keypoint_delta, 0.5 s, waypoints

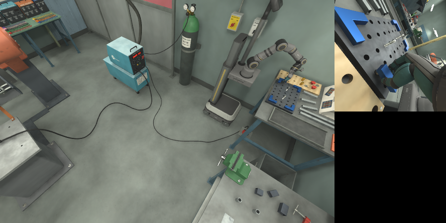R 1261 1091 1139, -18 98 11, -54 0 -84, 18, tips 13 22 104, 16 53 105, 4 52 106. Base. Camera 1325, -1 83 56, 100 2 0

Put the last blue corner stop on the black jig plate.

R499510500493500487509500512t503532486i500477490m500490495 B500500500
